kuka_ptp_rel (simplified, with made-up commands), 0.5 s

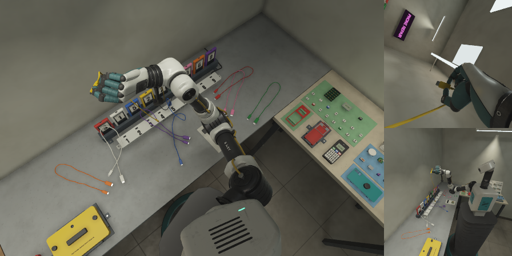R joints 46 33 125 97 -45 -84, 494 -123 630, 84 50 19, -53 74 40, 6, tips 19 31 108, 18 58 110, 6 45 63, -10 43 56, -22 42 51. Torso joints 423. Base. Camera 97 -8 1143, 22 -31 -93, -80 -59 1

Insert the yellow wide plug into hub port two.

PTP_REL {A1 6.68, A2 -23.79, A3 -7.20, A4 7.91, A5 -25.57, A6 -10.21}
GRIP(0.0)
SET_thumb({thumb_x 0.8, thumb_y 3.7, thumb_z -1.8})
SET_index({index_x 1.1, index_y -3.5, index_z -2.2})
